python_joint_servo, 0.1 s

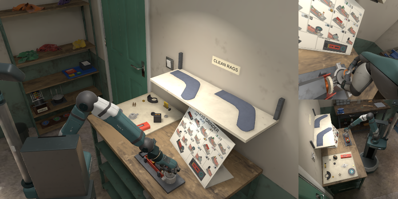R joints 102 23 115 4 13, -31 -543 78, 13 -6 -99, -38 -92 0, 5, tips 18 32 105, 18 62 106, 6 43 74. Torso joints 577. Base. Camera -961 -396 1139, 84 -4 -54, -6 -100 -2
arm.servo_j([1.777, 0.393, 2.013, 0.073, 0.232])
arm.gripper.move(0.005)
arm.move_thumb(0.018, 0.032, 0.105)
arm.move_index(0.018, 0.062, 0.106)
arm.move_middle(0.006, 0.043, 0.074)
torso.move(0.577)
base.move(0.000, 0.000, 0.000)

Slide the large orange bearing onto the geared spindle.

arm.servo_j([1.776, 0.415, 2.018, 0.055, 0.231])
arm.gripper.move(0.000)
arm.move_thumb(0.019, 0.040, 0.103)
arm.move_index(0.019, 0.055, 0.104)
arm.move_middle(0.006, 0.043, 0.071)
